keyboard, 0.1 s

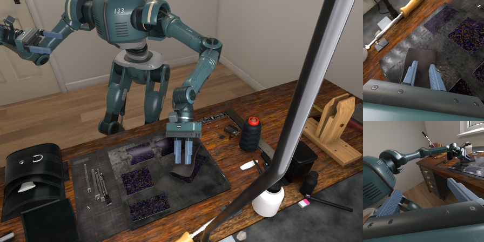R -523 390 961, 99 17 -1, -3 10 -99, 110. L -8 608 525, -3 72 -69, -82 37 43, 29. Camera 649, -1 64 76, 100 2 0

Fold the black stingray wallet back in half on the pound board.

L> w1 l1
